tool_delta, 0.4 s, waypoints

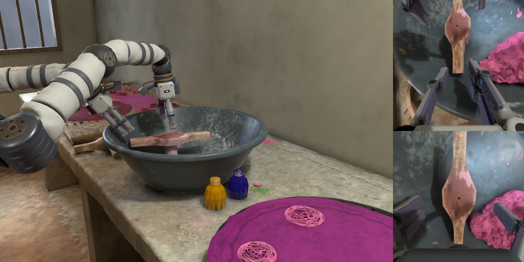R -100 351 1161, 9 100 2, 23 0 -97, 120. L -242 340 1110, 51 80 31, 22 23 -95, 38. Camera 498, -1 31 95, 100 2 0

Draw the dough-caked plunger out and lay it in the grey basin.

R496500534500500500476 L500500500
